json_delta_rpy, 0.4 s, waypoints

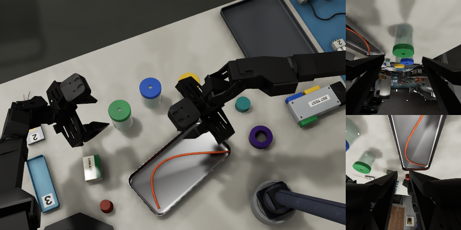R 205 144 149, -3 52 -85, -97 -22 -10, 20. L 338 299 116, 7 -71 -70, 100 9 1, 66. Camera -62 283 959, 36 -15 -92, -39 -92 0

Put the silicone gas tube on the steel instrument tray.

{"right": {"position": {"x": -0.5, "y": -2.0, "z": -0.6}, "rotation": {"roll": -0.4, "pitch": 0.1, "yaw": 0.0}}, "left": {"position": {"x": -0.1, "y": 0.0, "z": -0.2}, "grip": 0.99}}
